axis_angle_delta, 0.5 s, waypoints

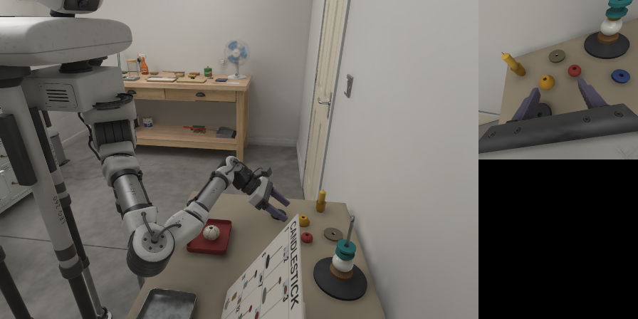R 737 67 71, 82 -8 -57, -10 -100 0, 74. Base. Camera 695 -685 617, -13 89 -44, 99 14 0

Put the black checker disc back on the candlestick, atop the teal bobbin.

position: -3.4 6.0 -1.8; rotation: 0.00 -0.01 1.00 3.7
base: 0.0 0.0 0.0
